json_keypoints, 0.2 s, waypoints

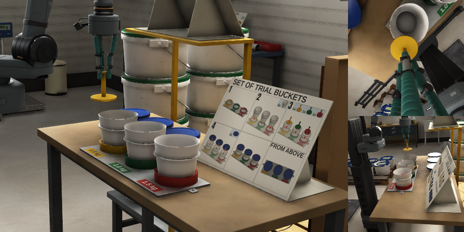R 436 -39 257, -1 1 -100, -12 -99 -1, 20. Base. Camera -443 -1768 606, 54 80 -25, 83 -56 2
{"arm": {"points": [436.6, -40.1, 376.9, 438.3, -19.1, 257.0, 433.6, -59.0, 256.7]}, "base": [0.0, 0.0, 0.000]}

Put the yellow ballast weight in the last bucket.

{"arm": {"points": [451.4, -77.1, 368.0, 452.6, -66.8, 248.0, 450.3, -86.7, 248.0]}}
